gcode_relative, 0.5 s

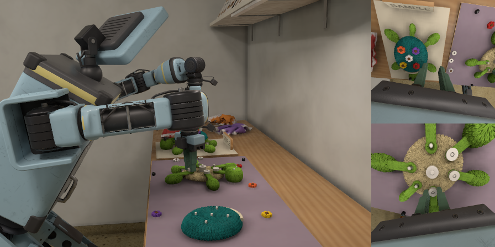R 448 41 56, 1 -1 -100, 54 -84 1, 20. L 506 373 192, 0 -1 -100, -13 -99 1, 28. Base. Camera 353 -1102 440, 7 98 -19, 100 -8 -3

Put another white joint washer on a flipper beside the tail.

T1 G91 G1 X-0.1 Y-0.2 Z-1.8 A0.0 B0.0 C0.0 S34.6
